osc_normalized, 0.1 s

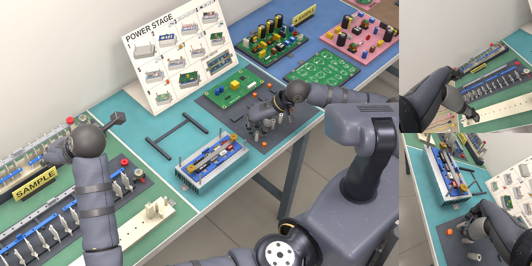R 518 -210 36, 0 0 -100, 74 67 0, 2, tips 15 35 125, 16 60 126, 6 44 75, -10 40 66, -22 39 59. L 540 420 353, 0 0 -100, -99 -17 0, 96, tips 15 12 123, 21 -106 124, 4 -106 125, -13 -107 122, -28 -104 102. Base. Camera -208 688 1333, 49 -44 -75, -65 -76 1

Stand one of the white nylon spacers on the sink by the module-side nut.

[-0.002, -0.002, 0.009, 0.000, 0.000, 0.000, 1.00, 0.000, 0.013, -0.006, 0.004, -0.015, -0.005, 0.000, 0.000, 0.000, 0.000, 0.000, -0.006, 0.000, 0.000, -0.006, 0.000, 0.000, 0.000, 0.000, 0.000, 0.000, -1.00, 0.000, 0.000, 0.000, 0.000, 0.000, 0.000, 0.000, 0.000, 0.000, 0.000, 0.000, 0.000, 0.000, 0.000, 0.000, 0.000, 0.000, 0.000]
